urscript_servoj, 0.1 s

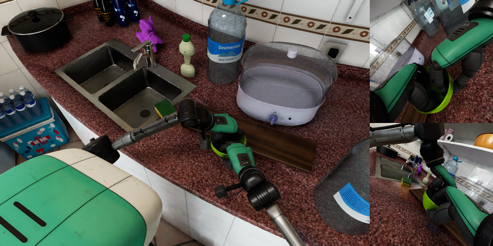R joints 13 78 -11 138 -126 29 -143, 462 -143 106, 33 42 -85, 78 38 50, 0, tips 16 41 123, 21 58 125, 4 55 124, -12 53 122, -28 60 110. L joints 69 7 -53 92 49 -76 11, 520 -143 107, 8 -12 -99, -57 80 -15, 17, tips 17 -24 106, 17 -68 109, 6 -43 71, -10 -41 62, -22 -39 57. Torso joints 220. Camera 56 -203 799, 56 26 -79, 38 -93 -4
servoj([0.2300, 1.3571, -0.1930, 2.4114, -2.2016, 0.5120, -2.4890]) # right
rq_move(254) # right
set_thumb([0.016, 0.041, 0.123]) # right
set_index([0.021, 0.058, 0.125]) # right
set_middle([0.004, 0.055, 0.124]) # right
set_ring([-0.012, 0.053, 0.122]) # right
set_little([-0.028, 0.060, 0.110]) # right
servoj([1.2110, 0.1164, -0.9171, 1.6133, 0.8471, -1.3189, 0.1916]) # left
rq_move(210) # left
set_thumb([0.017, -0.024, 0.106]) # left
set_index([0.017, -0.068, 0.109]) # left
set_middle([0.006, -0.043, 0.071]) # left
set_ring([-0.010, -0.041, 0.062]) # left
set_little([-0.022, -0.039, 0.057]) # left
set_torso([0.220])

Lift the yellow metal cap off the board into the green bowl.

servoj([0.2277, 1.3583, -0.1905, 2.4115, -2.2026, 0.5106, -2.4872]) # right
rq_move(255) # right
set_thumb([0.016, 0.055, 0.117]) # right
set_index([0.021, 0.046, 0.121]) # right
set_middle([0.004, 0.054, 0.124]) # right
set_little([-0.028, 0.059, 0.110]) # right
servoj([1.2159, 0.1139, -0.9144, 1.6113, 0.8497, -1.3232, 0.1916]) # left
rq_move(209) # left
set_middle([0.006, -0.043, 0.072]) # left
set_ring([-0.010, -0.041, 0.064]) # left
set_little([-0.022, -0.039, 0.058]) # left
